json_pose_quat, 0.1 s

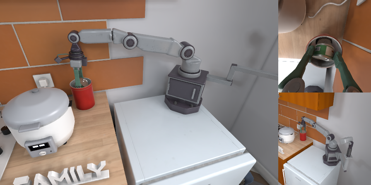R 374 -476 222, 6 -7 -100, -82 -57 0, 57. Camera 853 119 627, -74 -38 -56, -47 88 2
{"arm": {"position": [0.374, -0.476, 0.222], "rotation": [0.020, 0.886, -0.462, 0.042], "gripper": 0.057}}

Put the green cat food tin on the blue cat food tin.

{"arm": {"position": [0.374, -0.476, 0.214], "rotation": [0.018, 0.886, -0.462, 0.039], "gripper": 0.048}}
